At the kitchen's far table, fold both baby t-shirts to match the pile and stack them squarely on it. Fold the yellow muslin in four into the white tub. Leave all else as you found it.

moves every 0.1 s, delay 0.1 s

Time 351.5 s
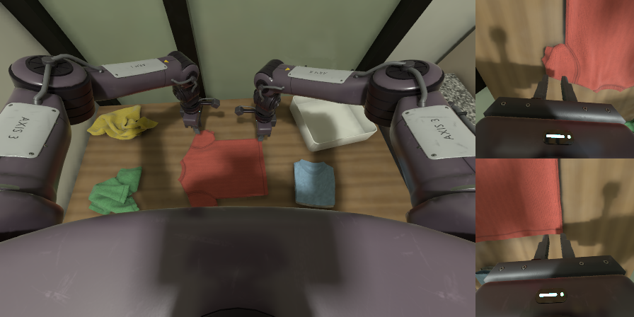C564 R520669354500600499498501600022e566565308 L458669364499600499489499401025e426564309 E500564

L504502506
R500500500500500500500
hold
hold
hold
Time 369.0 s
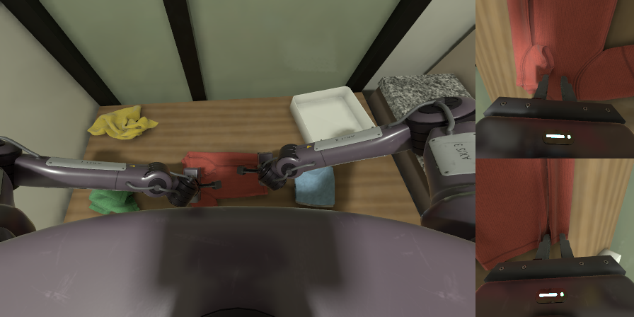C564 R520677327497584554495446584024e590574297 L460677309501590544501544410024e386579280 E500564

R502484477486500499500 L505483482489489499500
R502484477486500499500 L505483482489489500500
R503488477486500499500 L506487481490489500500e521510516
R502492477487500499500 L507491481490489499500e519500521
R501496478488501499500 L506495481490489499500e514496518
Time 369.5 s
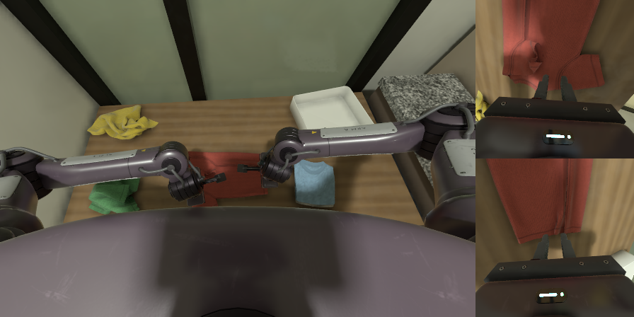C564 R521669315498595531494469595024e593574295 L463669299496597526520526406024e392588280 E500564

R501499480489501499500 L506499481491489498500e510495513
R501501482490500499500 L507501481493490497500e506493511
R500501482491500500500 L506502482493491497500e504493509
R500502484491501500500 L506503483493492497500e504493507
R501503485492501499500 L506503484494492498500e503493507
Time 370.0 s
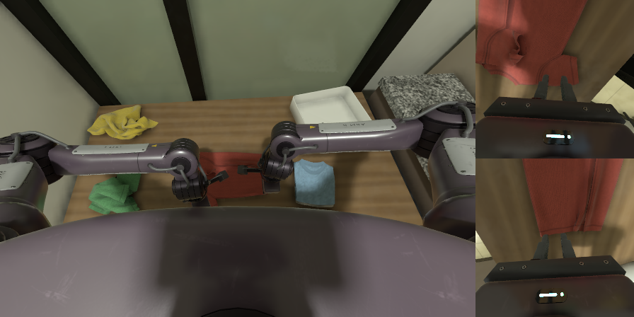C564 R521668303499600510495490599024e592575296 L466668289497600508541508409024e397584288 E500564

R501503487493500499500 L505504486495493498500e503495505
R500504489494500500500 L505504488496494498500e501498503
L503502493497496499500
R500500497499500500500 L501500497
hold
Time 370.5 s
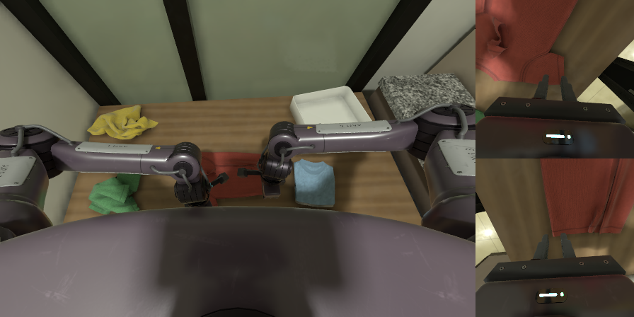C564 R522670299500600500496500600024e591576296 L469670283499600500550501414024e398583289 E500564

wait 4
L499500499
hold
hold
hold
R500505501502502500500 L498503494502497500500e500496502
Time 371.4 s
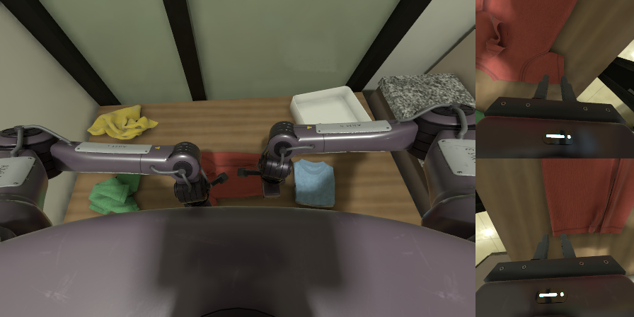C564 R522670298500600499496501600024e591576296 L468670283499600500550500414024e398583289 E500564

R500510502504504500500 L496507488503494501500e502497503
R500514501505505500500 L496512488503493502500e504503501
R501516502505504500500 L497516490503492502500e504509498
R500516501503503500500 L498519494503494501500e503509496
R500514500 L499518497502496501500
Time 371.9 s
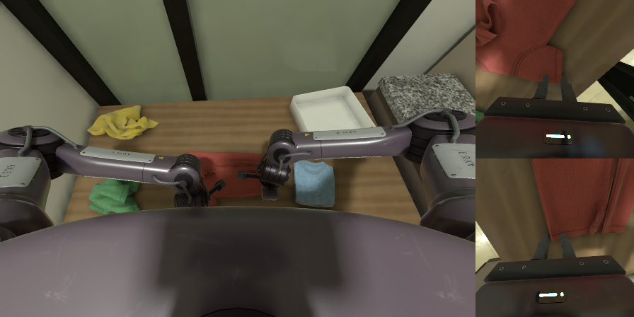C564 R522677300500600506503494600024e590580295 L466676278497600505560506420024e399585289 E500564

R500508500 L499510499
R500503499 L500503499
R500500499501500500500
hold
hold
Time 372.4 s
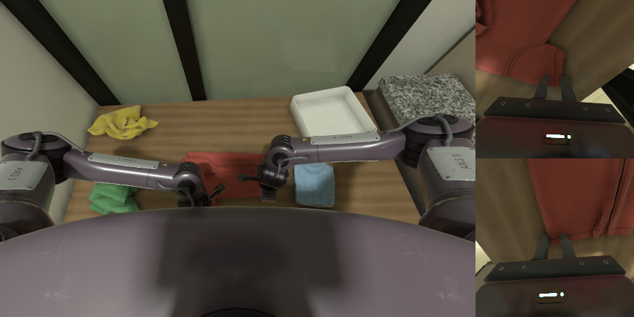C564 R522681300500600507503493600024e590581294 L466680278496600506562507422024e400587288 E500564

hold
R500500500 L500500500
R500502500 L500501500
R500503499 L500502499
R500503499 L500503499
R500502499 L500502499
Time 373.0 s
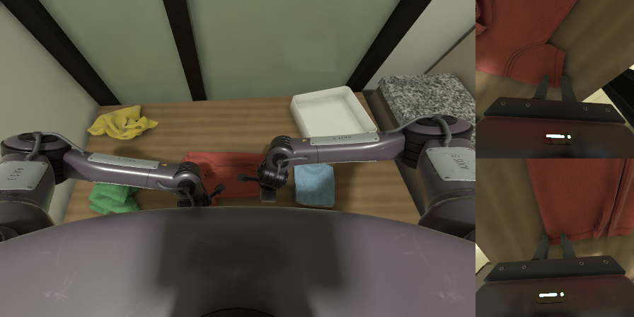C564 R522681300500600507503493600024e590581294 L466681278496600506562507422024e400587288 E500564

R500503499 L500502499
hold
L500502499
R500502499
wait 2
R500502499500500500493 L500502499500500500493
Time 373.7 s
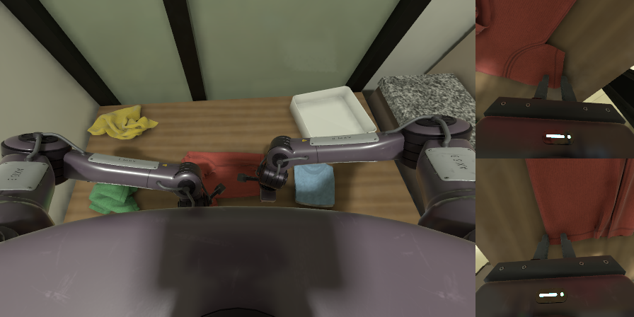C564 R522682300500600507503493600024e589581294 L466682279496600506562507422024e399587288 E500564

R500502500 L499502500
R500502501500500500490 L499502500500500500490
R500502501500500500490 L499501501500500500490
R500501501500500500490 L498501501501500500492
R500501501501500500492
R501502501501500500493 L498501501500500500493
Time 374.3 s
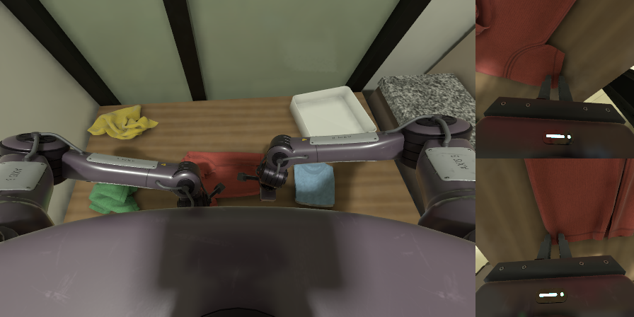C564 R521682301500600506503494600014e589581295 L466682279496600506562507422014e399586288 E500564

R501502501500500500493 L498502501500500500495
R501502501500500500493
hold
R501502499500500499495
hold
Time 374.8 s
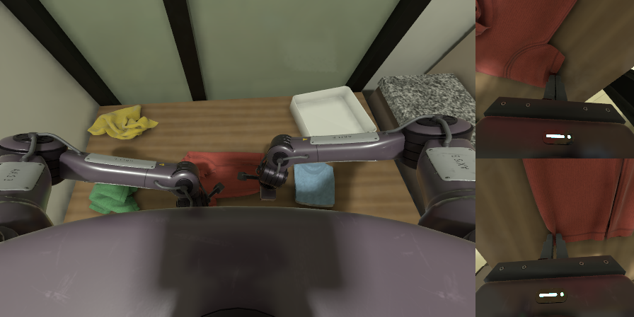C564 R521682302500600507503493600006e590581294 L466682280497600506562507421000e398586288 E500564

hold
hold
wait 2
L500501499
L502501497
L504501495
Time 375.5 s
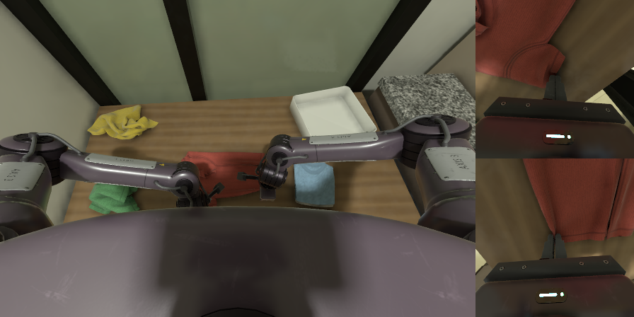C564 R522682302501600507503493600002e589581295 L466682279496600506562507422000e398586288 E500564

L504501494
L504501493
L504501493
L504501494
hold
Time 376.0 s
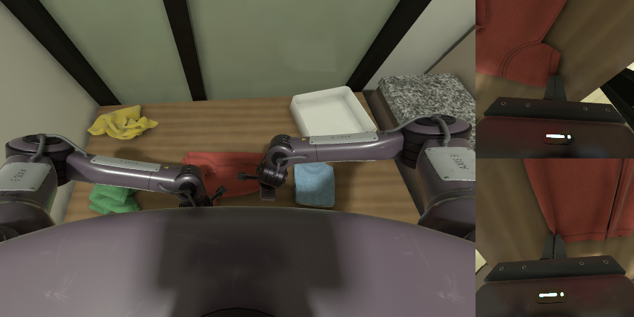C564 R522682301501600507503493600002e589581295 L468682277496600506562507422000e400588288 E500564

hold
hold
L500498499499500500528
L500497499498500499500
L500497499497500499500
L500496499497500499500
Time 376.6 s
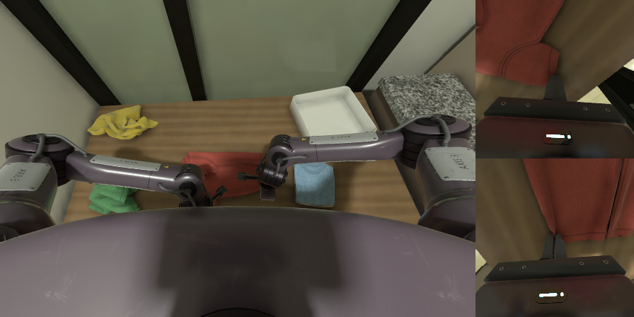C564 R522682301501600507503493600002e589581294 L468681276497600503562504421000e400587288 E500564

L499496501498500499500
L497498503
L495499505
L494499505
L496499503
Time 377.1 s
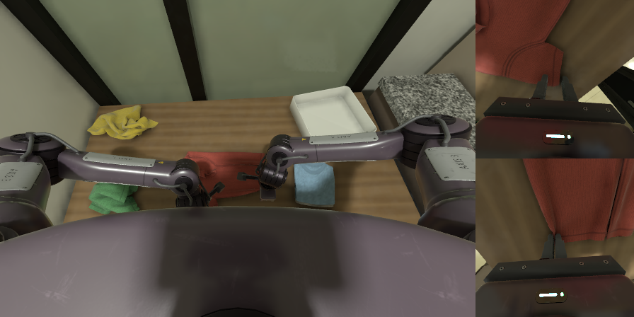C564 R522682301501600507503493600002e589581294 L466680278498600501562502421028e398586287 E500564

hold
hold
hold
L500501500500499499500
L500503501
L500503501
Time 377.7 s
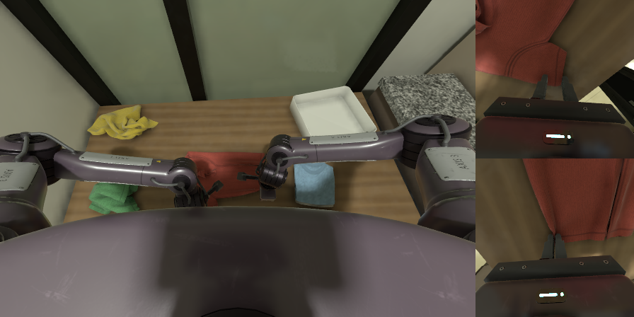C564 R522682301501600507503493600002e589581294 L465680279499600501562502422028e396585286 E500564

L500502501
L500501500
hold
hold
hold
L500501500
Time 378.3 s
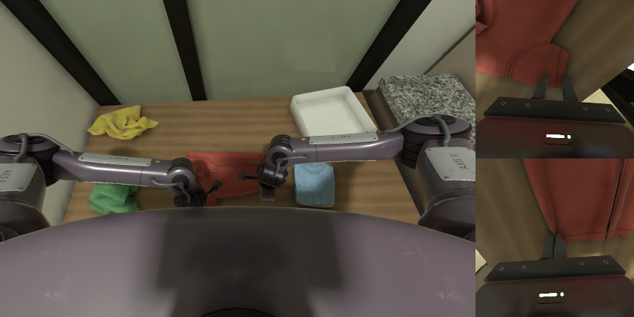C564 R522682301501600507503493600002e589581294 L465681279499600501562502422028e396585286 E500564

hold
L500501499
hold
L500501499
L500502499
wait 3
L500501499499500500494
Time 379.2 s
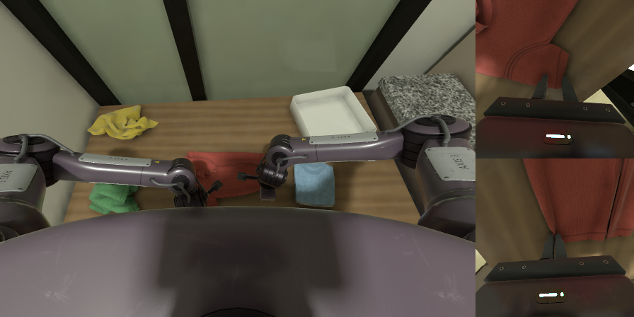C564 R522682301501600507503493600002e589581295 L465682280499600501562502422028e396585286 E500564

hold
L500502500
hold
hold
hold
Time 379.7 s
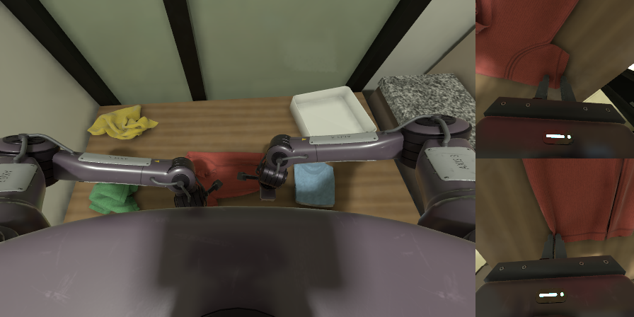C564 R522682302501600507503493600002e589581295 L465682280499600500562501422022e396585286 E500564

L499501500501500500496
hold
hold
L500502499
L500502499500500501494
L499502500
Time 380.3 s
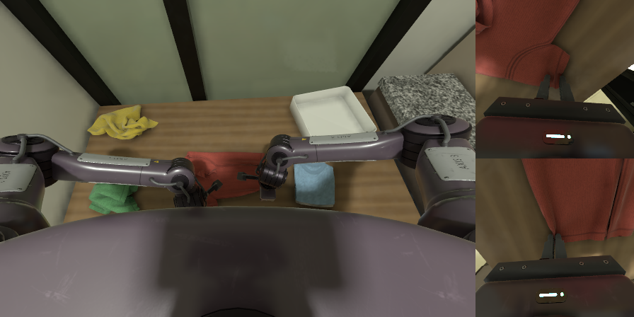C564 R522682302501600507503493600002e589581295 L465682280500600501562501422018e396585286 E500564

hold
hold
L499502500500500500497
L499502500500500500497
L499502500500499500497
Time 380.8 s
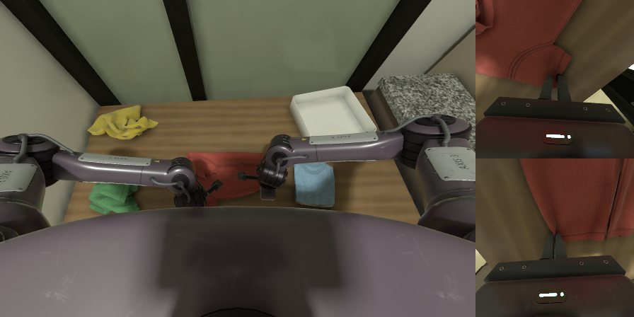C564 R522682302501600507503493600002e589581295 L465682280499600501562501421010e396585286 E500564

hold
hold
hold
L499502500
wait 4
L499501500
hold
L499502500500500500495
hold
hold
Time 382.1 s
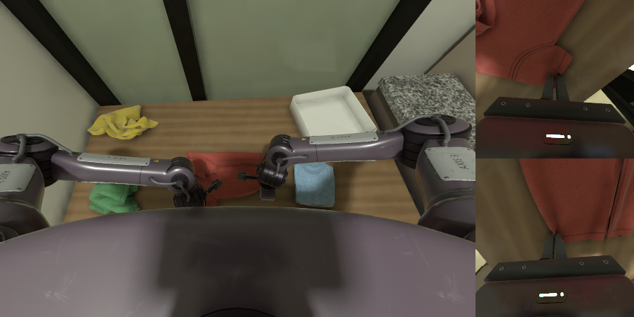C564 R522682301501600507503493600002e589581295 L465682280500600500562501422005e395585286 E500564

hold
hold
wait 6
R500501495 L500501500
R500500492 L500500500
R500499489 L500499499
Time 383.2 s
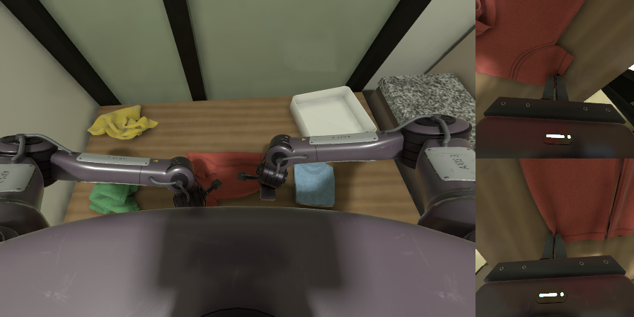C564 R522682301501600507503493600002e589582294 L465682280500600500562500422003e395585286 E500564

R500498488 L500498499
R500497489 L500497499
R500497491 L500497499
R500499494
hold
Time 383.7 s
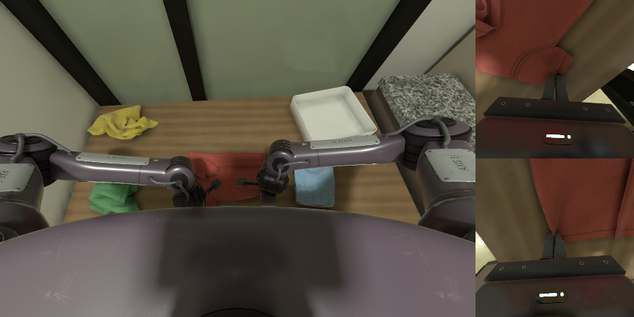C564 R521681296501600507503493600002e590582294 L465681280500600500562501422003e395585286 E500564

hold
hold
R500498500499500501500 L500496501500502500500
R501496500498500501500 L500492502499503500500
R501496501497500500500 L500491503498503500500
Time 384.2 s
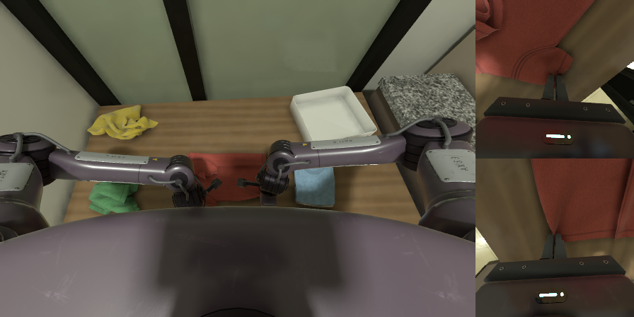C564 R522680296500600506503494600002e591582293 L465679281500600500561500420003e395584286 E500564

R500496501497500500500 L500491504498504500500
R500496501497500500500 L500490505498505500500
R501496501496500500500 L500489505497505500500
R500495502496500500500 L500488505497505500500
R500495502496500500500 L500488507497505500500
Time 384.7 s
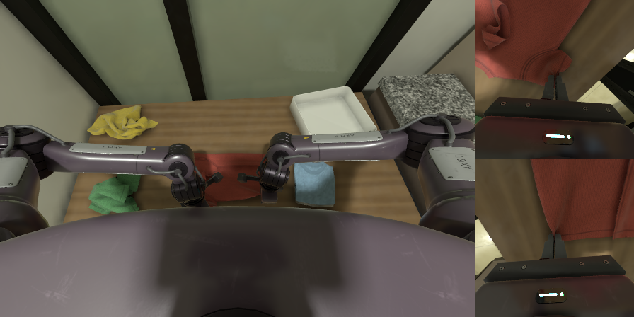C564 R522678296500600499503501600002e590581294 L465674283500600495554496416003e395581288 E500564

R500495502496500500500 L500488508497505499500
R500495503495500500500 L500488509497506499500e501485509
R500494503495500500500 L500487510496507500500e504480514
R500494503495500500500 L500487512496507500500e507479515
R500495504495500500500 L500487513496507499500e505478513
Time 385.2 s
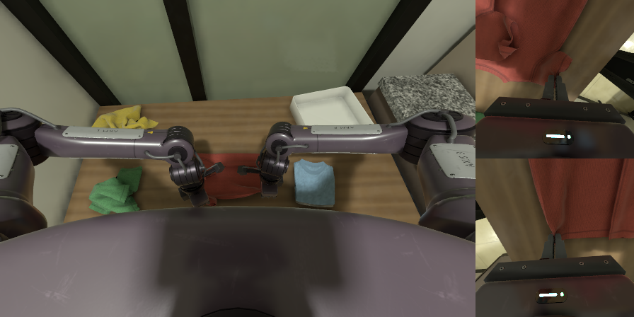C564 R522675299500599490503510599002e589579296 L465667289500599488543489410003e396572294 E500564

R500495505495499500500 L500487513496507499500e506479512
R500495505494499500500e494493506 L500488514496508499500e507480512
R501495504493500500500e493491508 L500489516495509499500e508483510
R500496505493500500500e492491508 L500489518494510499500e510484511
R500496506492500500500e491493508 L499490518494510499500e514482511
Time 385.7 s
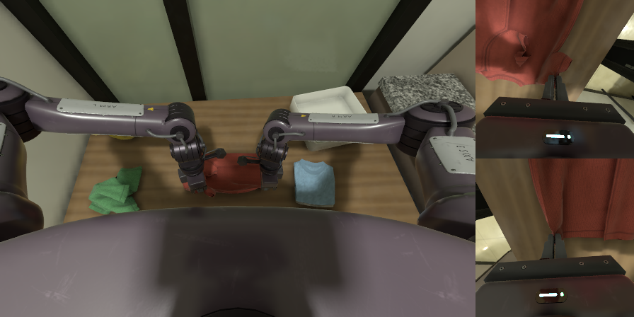C564 R522673301500598479503521598002e587576298 L465661297500598480530481406003e399563298 E500564

R500496507492500500500e490493508 L500491519495510499500e516480512
R500497506492500501500e489493508 L500493520495510499500e518482512
R501498506493500500500e488494508 L499497519495510499500e520489510
R500499506493500500500e486495507 L499501518495509499500
R500500506493500500500e485496507 L499503518495509499500
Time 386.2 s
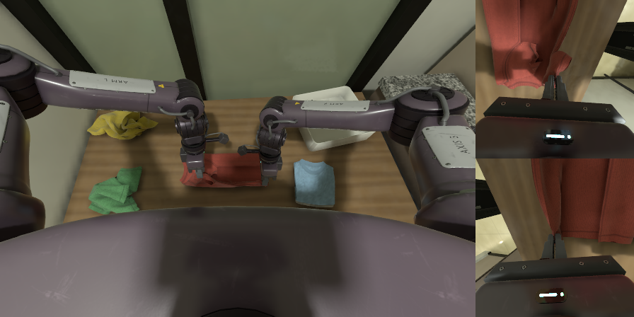C564 R521672306499593463502537593002e580572303 L464658309496595469510469405003e409554305 E500564

R500501505493500500500e484497507 L499505518496509500500
R500502505494500500500e483497507 L500506517496508500500
R501502505494500500500e483497506 L500507516496508499500
R500502504494499501500e482499505 L500508515496508499500
R500502504495499501500e481500506 L499509514496508499500
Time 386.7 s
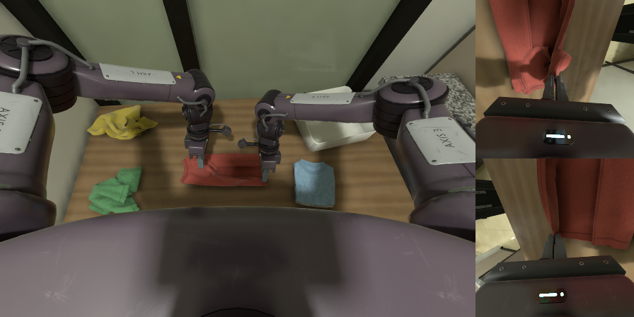C564 R522673309499588453502547588002e574570305 L464661318492592462496462408003e418555308 E500564

R501503504495500500500e480500505 L499509513497507499500
R500503504495500500500e479501504 L499511512497507500500
R499503503495500500500e477502504 L499511512497507500500
R500504503496500500500e479502503 L500511511497506500500
R501504503496500500500e478502502 L500511510497505500500
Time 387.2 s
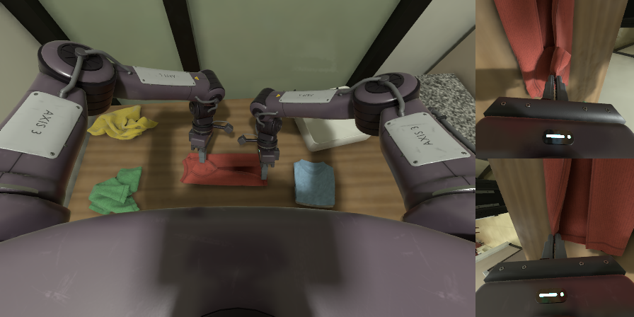C564 R521675311499583444501556583002e564570307 L464667326488589457483455412003e432559311 E500564

R500503502497500500500e479503502 L500511509497505499500
R500503502497500500500 L499511508498504499500
R501503501497500500500 L499511507499503500500
R500503501498500500500 L499511505498503500500
R500503501498500500500 L500509505499503500500
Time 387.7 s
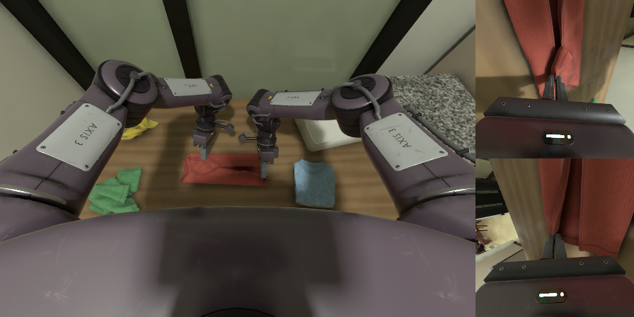C564 R522677313499580439501561580002e555572308 L463674331485587453476451416003e446566309 E500564

L501504503500502500500
hold
hold
hold
hold
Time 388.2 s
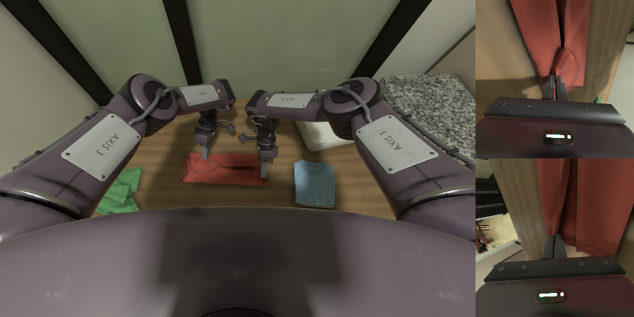C564 R521678314498579438501562579002e552573307 L464676333484587453474450417003e454571307 E500564

hold
L498498496
R501499497 L498498495
L498498495
hold
hold
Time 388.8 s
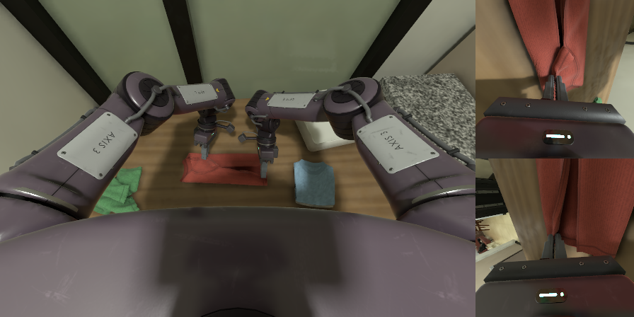C564 R522678314499579438501562579002e552573307 L463676333484587453474450417003e452570308 E500564

hold
hold
R500498499 L498500497501500499500
R499498501 L497500497502499498500
R499498502500499499500 L497500498503498498500
R499498501 L497500499503498498500
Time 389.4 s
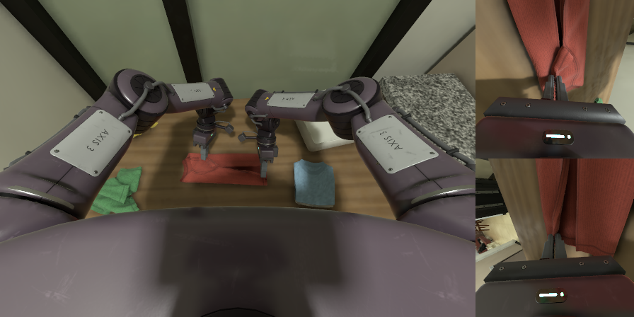C564 R521678315498579438501562579002e551573307 L463676333486588454474452416003e448569308 E500564

R500498500
hold
hold
hold
hold
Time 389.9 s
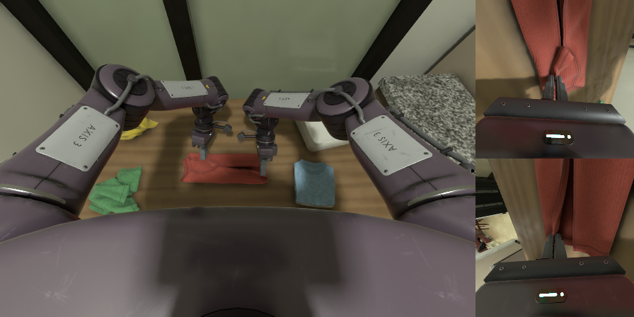C564 R521678316500579438501562579002e549573307 L462676333488589456475455415003e444568309 E500564

hold
hold
L500499498
hold
L500499498
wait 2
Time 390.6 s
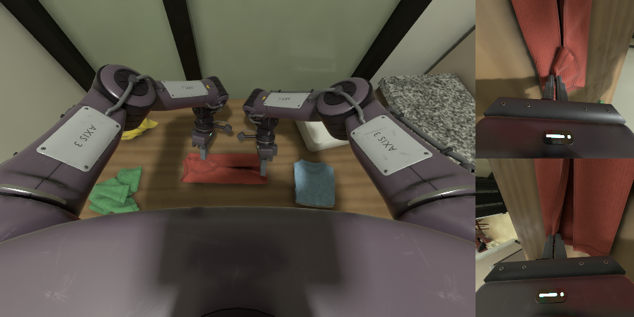C564 R521678316500579438501562579002e549573307 L462677333488589456475454415003e445568309 E500564

R500499497500500500516 L500499498500500500515
hold
hold
L499499497
hold
hold
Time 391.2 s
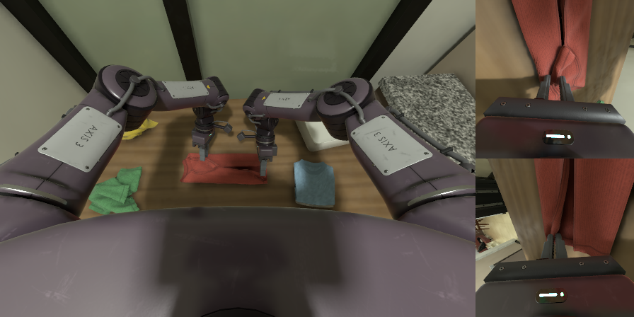C564 R521678315500579438501562579010e549574307 L463677333488589456475454415018e445568309 E500564

hold
hold
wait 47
R501499502501500500500 L500499501502499500500
R501499506503500500500 L500498505503498500500
R501498507504500500500 L500497506504499499500
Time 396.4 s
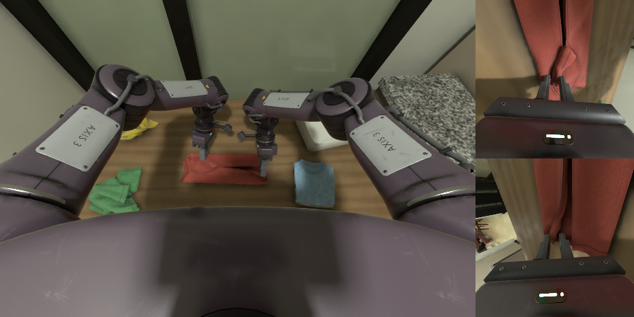C564 R521678317500580440501560580018e549573307 L463677334488590458476456413018e444568309 E500564

R501498507504500500500 L500497505504499499500
R500498507504500500500 L500496505504498499500
R500497507504501500540 L500495504505498499540
R501496505504501500540 L500495503505498499540
R501496503506500500540 L500494501505498499540
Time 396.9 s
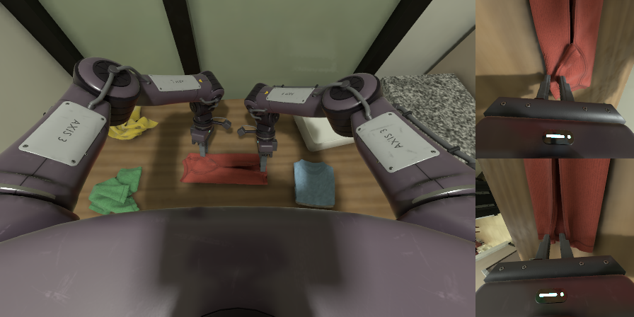C564 R521677322499584446502554584018e552571308 L463675338491593465478464409018e437565310 E500564

R501493501509500500540 L498492499506497499540
R500489501511500500540e527483503 L496488497507496499540
R499485502512500500540 L495485495508496499540
R498482501512500500536 L493484494508496499540
R498482501512500500500 L490484493508496498530
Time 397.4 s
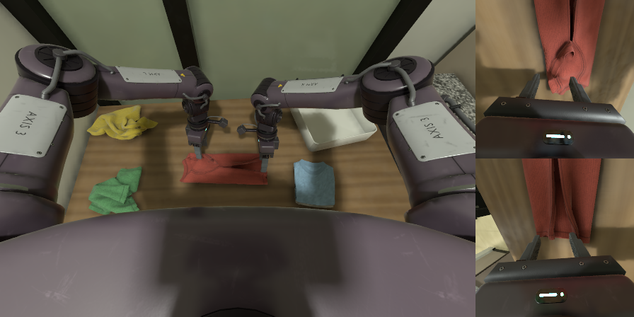C564 R521670324500593464501536593070e568562309 L460668337495597478484478404075e421558309 E500564

R497483502512500500500 L490486492507496498500
R497487502512500500500 L490489492507495499500
R498491502511500500500 L490493492507495499500
R499496501509500500500 L490496492506496499500
R498499500508500500500 L491499491505497500500e486497493
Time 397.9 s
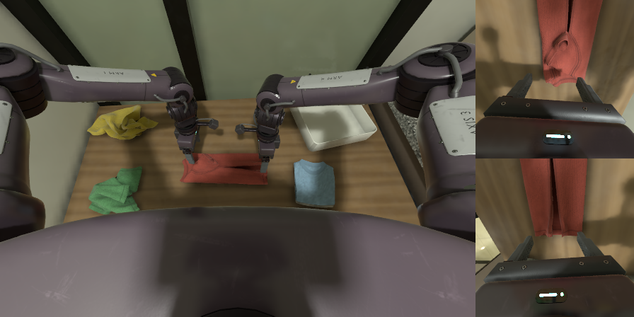C564 R520665325500599485502515599090e576557307 L455663333499600491492491401090e405553303 E500564

R497501498507500500500 L491501490504497500500e490497495
R497500497506500500500 L491501489503497500500e487499492
R498500496505500500500 L492502490503497499500e489501493
R498501496505500500500 L492503490503497500500e491502494
R497502496505500500500 L493503491503498500500
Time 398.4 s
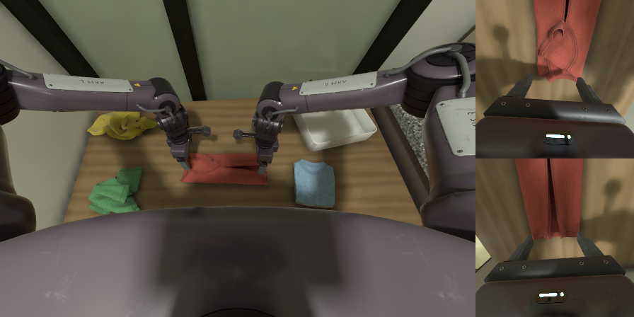C564 R518665324500600495502505600090e578557307 L451665329500600497497497400090e399553299 E500564

R498502496504500500500 L494504491503498500500
L496502494
R501500498501500500500
hold
hold
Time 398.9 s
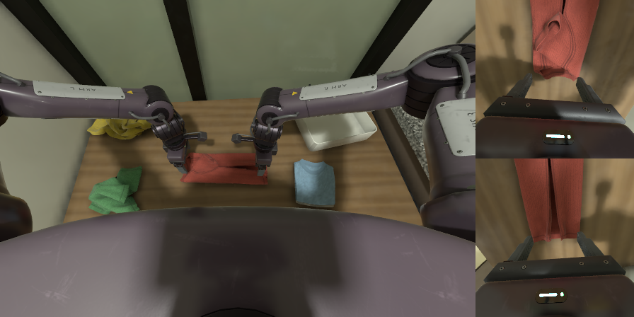C564 R517666323500600500502500600090e578557307 L448666326500600500499500400090e395553297 E500564

hold
hold
R500500500 L501500500
hold
L501499500
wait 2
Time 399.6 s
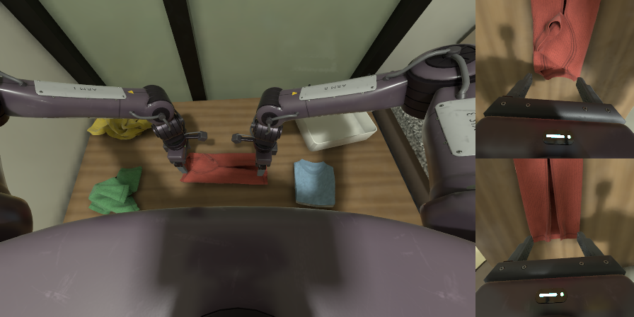C564 R517666324500600500502500600090e578557307 L448666326500600500499500400090e396553297 E500564

hold
R501508500 L502508498
R501516502 L503517497500501500500
R500522502 L503522497
R500523501 L503523499
R500522499e490511501 L502522498
